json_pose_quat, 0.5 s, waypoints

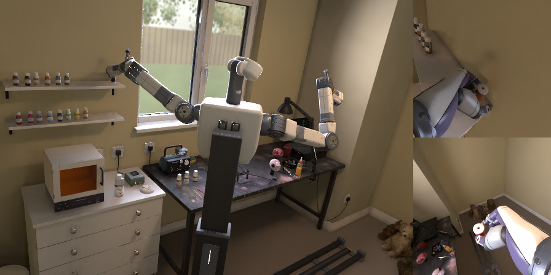R 499 -577 746, 71 0 -71, 0 -100 0, 4, tips 15 34 124, 16 60 125, 6 45 62, -10 43 56, -22 42 51. L 569 813 727, 78 31 -54, 36 -93 0, 30, tips 15 -16 124, 15 -78 126, 6 -44 74, -10 -40 66, -21 -39 59. Base. Camera -1442 -26 1097, 94 8 -33, 13 -99 11
{"right": {"position": [0.499, -0.577, 0.746], "rotation": [0.002, 0.924, 0.000, 0.383], "gripper": 0.004, "thumb": [0.015, 0.034, 0.124], "index": [0.016, 0.060, 0.125], "middle": [0.006, 0.045, 0.062], "ring": [-0.010, 0.043, 0.056], "little": [-0.022, 0.042, 0.051]}, "left": {"position": [0.569, 0.813, 0.727], "rotation": [0.089, -0.863, -0.162, -0.470], "gripper": 0.030, "thumb": [0.015, -0.016, 0.124], "index": [0.015, -0.078, 0.126], "middle": [0.006, -0.044, 0.074], "ring": [-0.010, -0.040, 0.066], "little": [-0.021, -0.039, 0.059]}, "base": [0.000, 0.000, 0.000]}

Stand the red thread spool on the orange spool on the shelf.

{"right": {"gripper": 0.000, "thumb": [0.016, 0.045, 0.120], "index": [0.018, 0.048, 0.122], "middle": [0.006, 0.045, 0.063], "ring": [-0.010, 0.042, 0.056]}, "left": {"position": [0.500, 0.779, 0.750], "little": [-0.022, -0.039, 0.059]}}
